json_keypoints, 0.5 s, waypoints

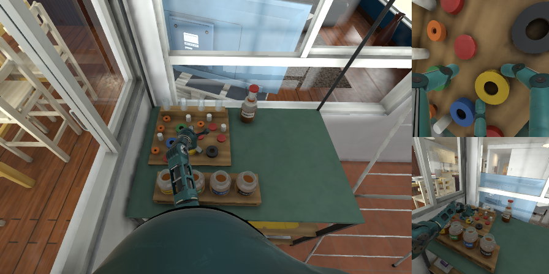R 614 -11 39, 41 -13 -90, -86 26 -44, 76, tips 0 -47 152, 40 23 153, -40 23 153. Base. Head -8 55. Camera 102 -10 819, 57 -8 -82, -14 -99 0
{"arm": {"points": [564.4, 5.5, 147.4, 655.3, -23.3, 60.2, 572.7, 2.1, 18.5], "thumb": [0.0, -46.7, 152.4], "index": [39.9, 23.0, 152.6], "middle": [-39.9, 23.0, 152.6]}, "base": [0.0, 0.0, 0.000], "head": [-0.140, 0.961]}

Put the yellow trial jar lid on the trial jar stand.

{"arm": {"points": [563.6, 4.5, 145.8, 650.8, -22.5, 56.5, 575.9, 0.9, 18.7], "thumb": [0.0, -45.2, 152.4], "index": [37.7, 21.9, 152.6], "middle": [-37.7, 21.9, 152.6]}, "base": [0.0, 0.0, -0.001], "head": [-0.137, 0.961]}
